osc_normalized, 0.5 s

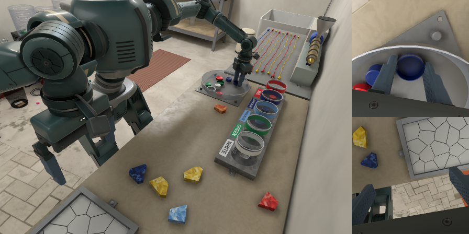R 305 -373 256, 0 0 -100, 1 -100 0, 110. L 360 523 24, 0 0 -100, 73 -68 0, 38. Base. Camera 571 -520 585, -37 68 -64, 85 53 7

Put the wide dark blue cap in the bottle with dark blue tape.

[0.000, 0.000, 0.000, 0.000, 0.000, 0.000, -1.00, -0.001, 0.000, 0.087, 0.000, 0.000, 0.000, 0.35, 0.000, 0.000, 0.000]
